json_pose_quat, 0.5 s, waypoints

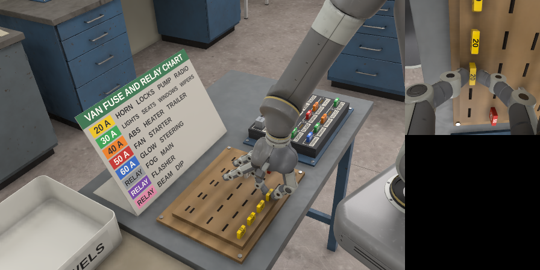R 377 135 28, 10 4 -99, 94 33 10, 7, tips 0 -16 176, 30 121 160, 0 14 178, -30 124 157. Camera -207 689 799, 69 -43 -58, -58 -81 -9
{"arm": {"position": [0.377, 0.135, 0.028], "rotation": [0.030, 0.575, 0.816, 0.043], "gripper": 0.007, "thumb": [0.000, -0.016, 0.176], "index": [0.030, 0.121, 0.160], "middle": [0.000, 0.014, 0.178], "ring": [-0.030, 0.124, 0.157]}}

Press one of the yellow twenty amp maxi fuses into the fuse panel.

{"arm": {"rotation": [0.028, 0.575, 0.817, 0.042], "gripper": 0.000, "thumb": [0.000, 0.019, 0.155], "index": [0.030, 0.114, 0.166], "middle": [0.000, -0.036, 0.142], "ring": [-0.030, 0.117, 0.163]}}
